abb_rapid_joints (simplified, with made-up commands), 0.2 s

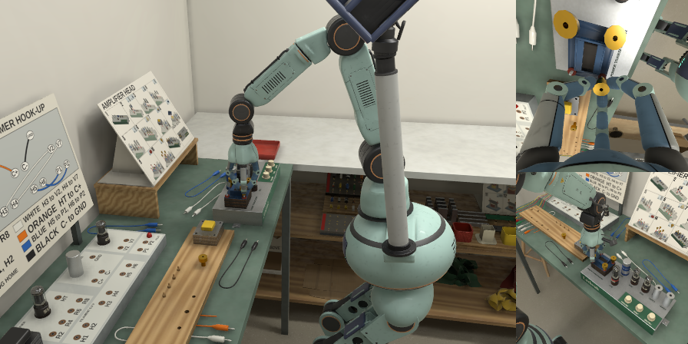R joints -14 5 119 -3 48 -153, 363 95 983, 0 0 -100, -98 19 0, 19, tips 0 -18 146, 14 8 146, -15 9 146. Torso joints 241. Base. Camera -87 1375 1668, 27 -86 -42, -96 -29 -1
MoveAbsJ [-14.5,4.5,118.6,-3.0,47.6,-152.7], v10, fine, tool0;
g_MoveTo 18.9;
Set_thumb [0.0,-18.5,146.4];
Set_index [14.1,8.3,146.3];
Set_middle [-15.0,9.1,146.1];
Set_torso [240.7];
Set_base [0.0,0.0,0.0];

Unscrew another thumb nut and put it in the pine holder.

MoveAbsJ [-14.9,4.0,118.0,-3.0,48.8,-151.3], v40, fine, tool0;
g_MoveTo 3.7;
Set_thumb [0.0,-9.9,142.5];
Set_index [2.8,0.6,140.2];
Set_middle [-3.9,4.1,141.0];
Set_base [0.0,0.1,0.0];
